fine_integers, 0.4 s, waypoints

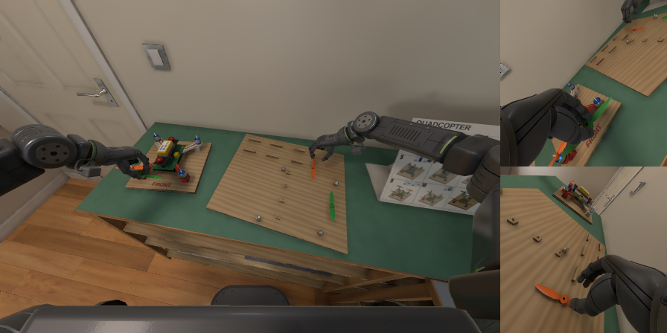R 587 -272 79, 0 0 -100, 45 89 0, 27, tips 13 20 105, 20 59 106, 5 60 105, -9 34 56, -18 32 50. L 433 323 172, -5 -6 -100, -90 44 3, 10, tips 12 -28 105, 20 -49 105, 5 -51 105, -9 -36 47, -18 -35 43. Base. Head 0 50. Camera 131 1 565, 64 0 -77, 0 -100 0
58730,-27191,7889,7348,30536,42,2683,1296,1978,10473,2001,5892,10555,520,5951,10530,-879,3400,5560,-1814,3247,5013,43292,32298,17171,16266,-25984,272,957,1165,-2788,10471,1987,-4940,10539,484,-5069,10527,-893,-3617,4695,-1837,-3490,4275,0,0,0,16,8709

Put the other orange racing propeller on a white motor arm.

58709,-27087,2117,7348,30539,59,2668,1296,1985,10507,2003,5886,10557,520,5945,10533,-883,3407,5559,-1790,3244,5024,43298,32331,17202,16266,-25984,276,0,1327,-3544,10297,1843,-4263,10339,483,-4848,10449,-910,-3637,4666,-1780,-3410,4326,-6,-10,-3,13,8708
